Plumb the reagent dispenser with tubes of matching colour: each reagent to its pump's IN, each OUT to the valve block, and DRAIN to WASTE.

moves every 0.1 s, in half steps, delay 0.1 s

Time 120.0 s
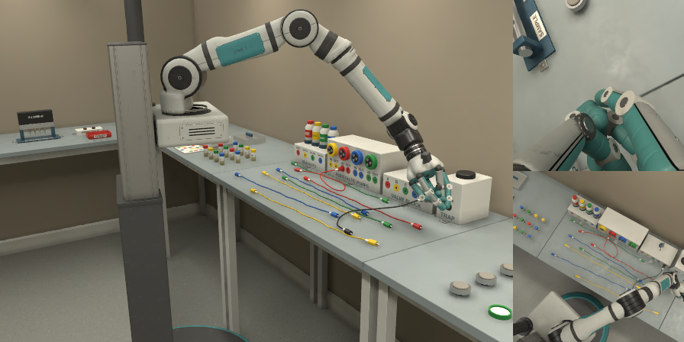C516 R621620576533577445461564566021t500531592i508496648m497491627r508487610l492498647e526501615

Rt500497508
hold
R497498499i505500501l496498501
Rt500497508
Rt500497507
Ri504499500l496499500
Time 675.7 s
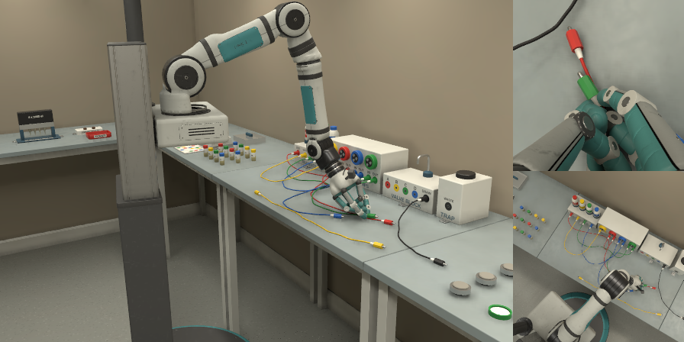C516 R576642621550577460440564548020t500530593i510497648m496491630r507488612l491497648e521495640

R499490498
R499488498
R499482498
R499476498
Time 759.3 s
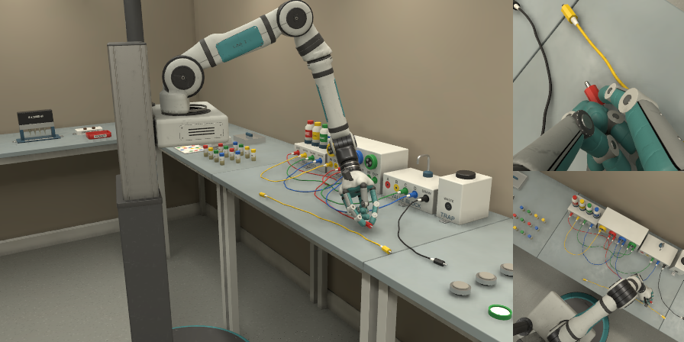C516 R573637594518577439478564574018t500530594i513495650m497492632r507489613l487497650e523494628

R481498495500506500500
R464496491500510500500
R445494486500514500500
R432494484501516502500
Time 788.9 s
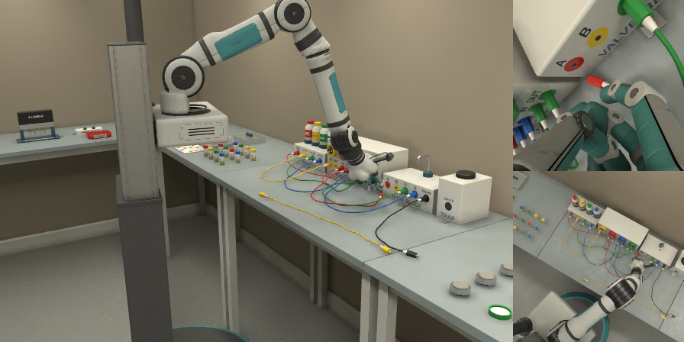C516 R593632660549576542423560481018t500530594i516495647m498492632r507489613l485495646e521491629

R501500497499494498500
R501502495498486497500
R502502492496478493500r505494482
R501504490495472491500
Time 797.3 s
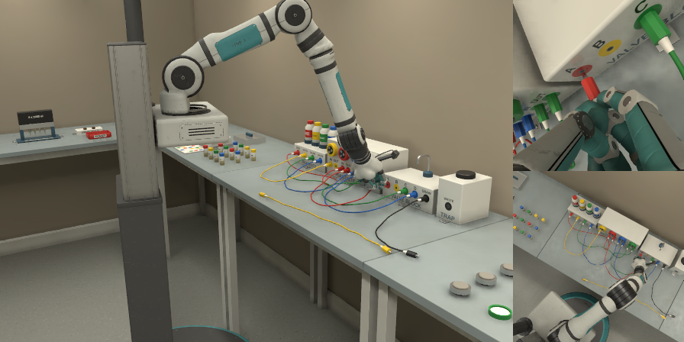C516 R596631661545577546426561472018t500529593i509498647m498492632r507489613l491497647e522492627

R503498501501500497500
R503498501503502493500
R501498502505502492500
R503498501505500492500
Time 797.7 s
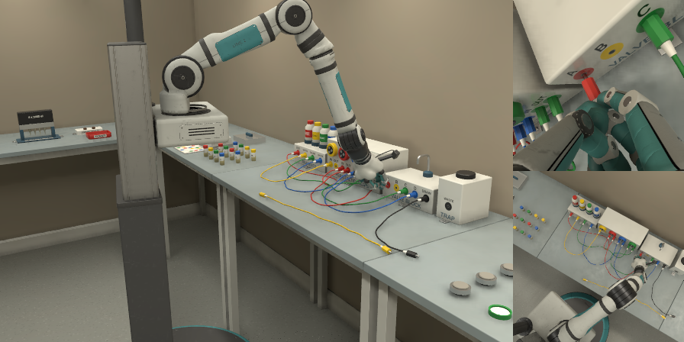C516 R596631661548574547428563473018t500529593i510499647m498492632r507489613l491498647e522493627

Ri497497500
Rt500498504i495496499l506499497
hold
Rt500498505
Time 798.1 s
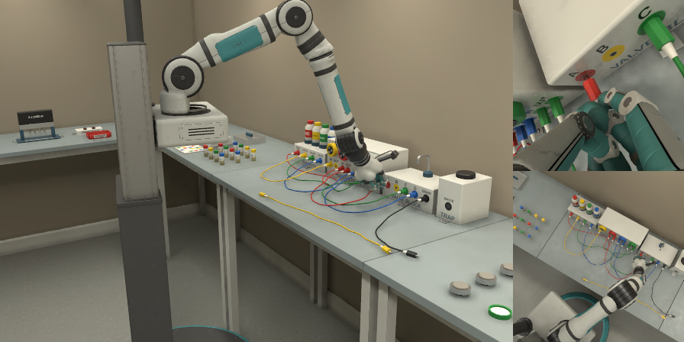C516 R597631661549573548429565474017t500529592i510499647m498492632r507489613l491499647e522493627

R501498502501500497500i495497499
R501498502503500493500t500499506
R504500502505500492500
R504500502506500490500
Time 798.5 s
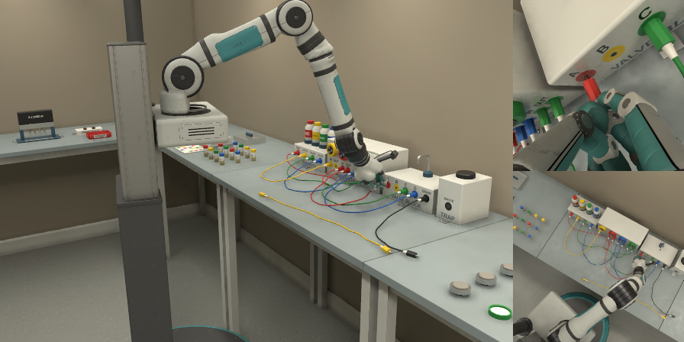C516 R597631661551571548430567474018t500529594i509500648m498492632r507489613l491499647e523494627

R505498504507500489500
hold
R505498501502500496500
hold
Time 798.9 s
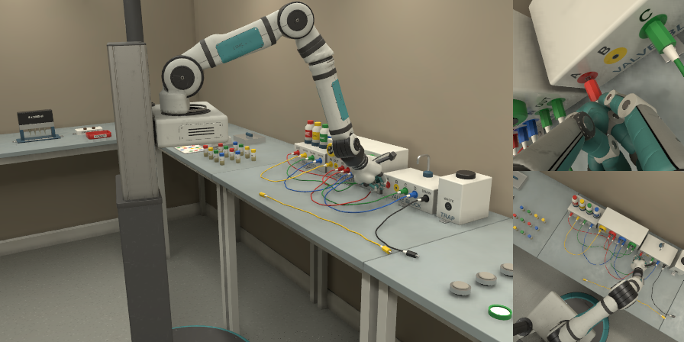C516 R597631662555567550434571477017t500529593i509501648m498492633r507489613l491500647e524496626

hold
R505496504503500493500
R506496506507500489500
R507498508508500486500
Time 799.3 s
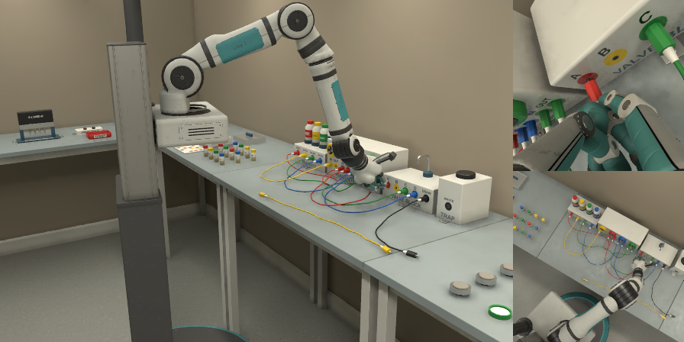C516 R598631662557565551436574478018t500530594i509502647m498492633r507489613l491500647e524497626

R509498507508500486500t500498505l504498498
Rt500499506
Ri497492500
R508496505
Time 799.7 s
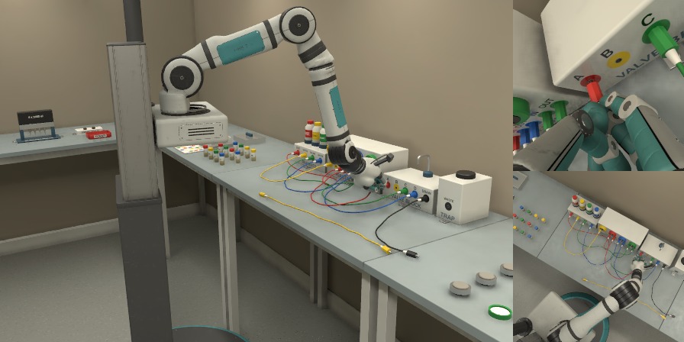C516 R598631662561559554441578481018t500530594i508504647m498492633r507489613l490502646e525499626

R508496505501498497500t500498504i499494501l505496499
hold
hold
R511496507506500490500t500498506r506494481
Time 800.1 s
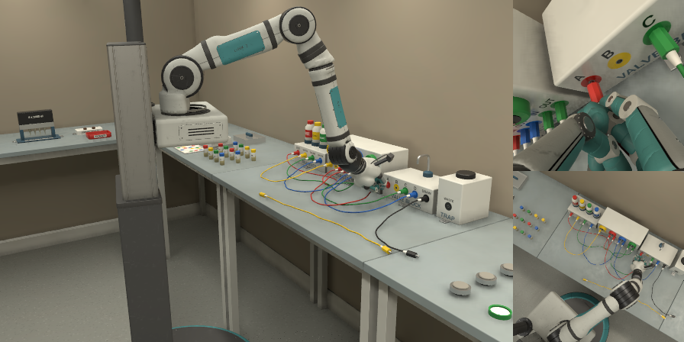C516 R598631662560559554441579480017t500530593i509504647m497493633r507489613l490502646e525499625

R514496508510500482500
R515498510511500479500
R517496509511500479500i499491502r505494482l504493500
R517496509508500486500i499491501l504494499
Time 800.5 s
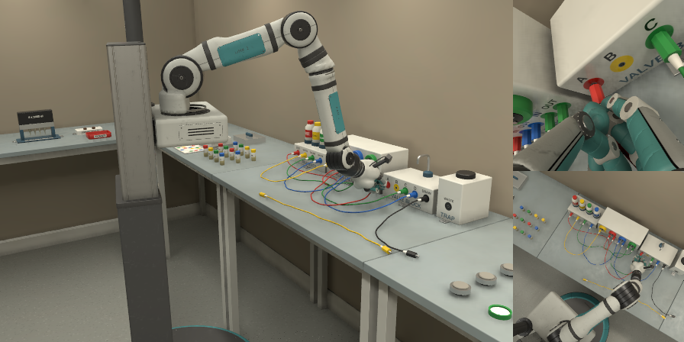C516 R598631662566549557450585485018t500530594i509507646m497492632r508489611l490504646e527504624

hold
hold
hold
R502498503495500508500t500497505r503497493
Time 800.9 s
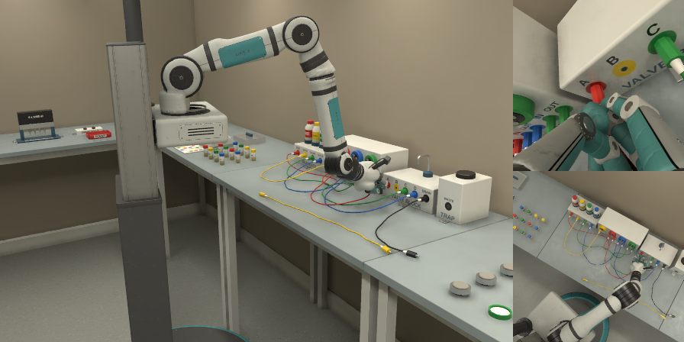C516 R599631662568545558453587487018t500530593i509505646m497492632r507489611l491502646e527505624

R493500500491500517500t500497506i499495501l502497500
R492500498492500514500t500498506i499497500l502499499
R495500499i498500499r503497493l502502498
Rt500499507
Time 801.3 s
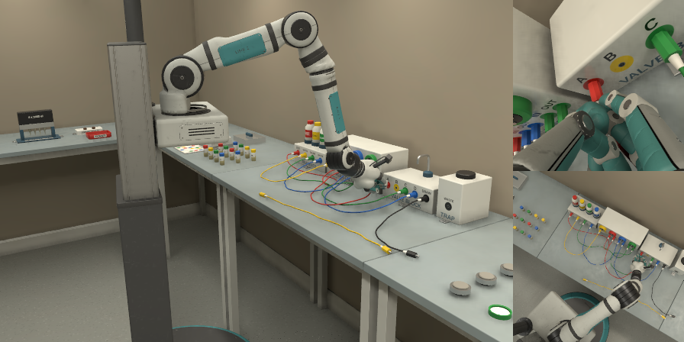C516 R598632662564554555446582483018t500530593i509502647m497492632r507489612l491499646e526501625

Rl502502499
Ri504499500l497499500
Rr503497493
Rt500497504r503497493l497498500
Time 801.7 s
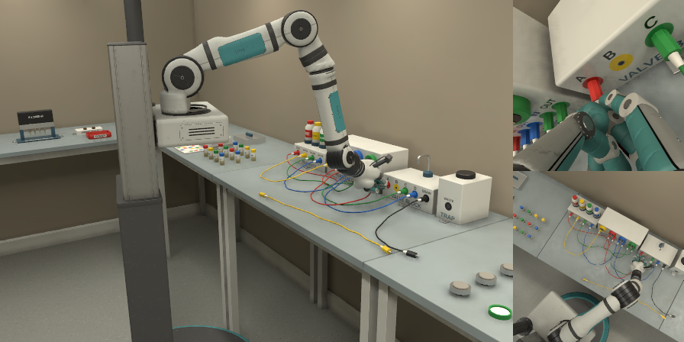C516 R598632662564554555446582483018t500530594i510501647m497492632r507489612l490500646e526501625

Ri503498500r503497493l497498500
Ri503496500l497497500
Ri502495500l497497500
Rt500498506i502496500l497498501
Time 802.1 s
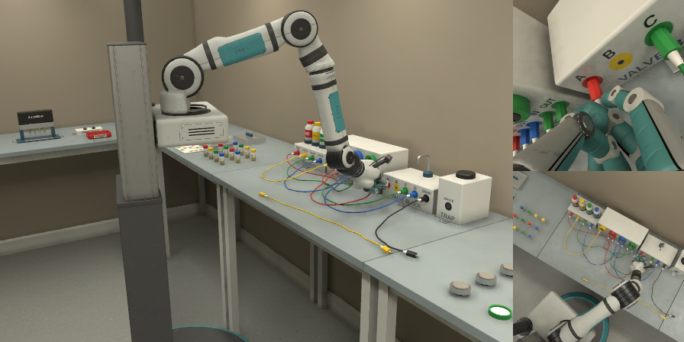C516 R598632662564554555446582483017t500529593i514499647m497492632r507489612l487497646e526501625

hold
Rt500499507l499499501
hold
Ri500499500
hold
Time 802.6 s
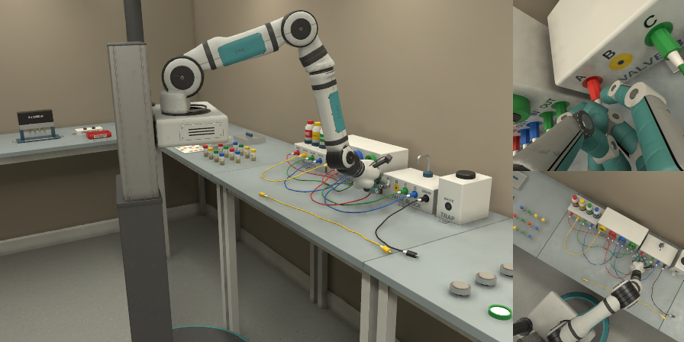C516 R598632662564554555446582483018t500530594i515495647m497492632r507489613l484495647e526501625

Rt500498505
Rt500497504r503497493
R500498500499500505500
R500498500494502510500t500498505
R498498501490502518500
